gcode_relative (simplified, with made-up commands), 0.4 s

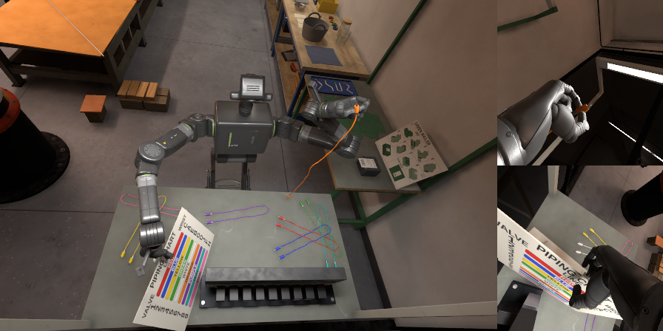R 595 -355 1100, 13 48 -87, -20 -84 -49, 25, tips 16 19 107, 16 74 108, 6 43 73, -10 39 63, -22 39 57. L 326 285 1619, 90 -17 41, 5 -87 -48, 3, tips 19 -33 107, 19 -56 108, 6 -46 63, -10 -43 56, -22 -42 51. Base. Camera 819 -197 2057, -55 19 -81, 12 98 15

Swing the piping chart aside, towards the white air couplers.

T1 G91 G1 X0.0 Y0.0 Z0.0 A0.0 B0.0 C0.0 S25.1
T1 M100 (ring) 0.1 0.9 0.5
T2 G91 G1 X0.0 Y0.0 Z0.0 A0.0 B0.0 C0.0 S0.0
